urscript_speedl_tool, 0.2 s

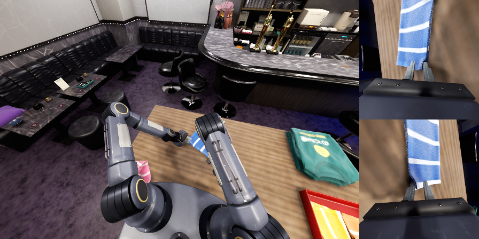R 262 790 301, 19 74 65, 49 -65 59, 22. L 70 789 460, 65 72 24, -49 64 -59, 22. Base. Camera 821, 0 76 65, 100 0 0

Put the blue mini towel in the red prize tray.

speedl(in_tool([0.005, -0.018, -0.018, 0.00, 0.00, 0.00]), a=5) # right
rq_move(205) # right
speedl(in_tool([0.007, 0.012, -0.017, 0.00, 0.00, 0.00]), a=5) # left
rq_move(205) # left
set_base([0.000, 0.000, 0.00])
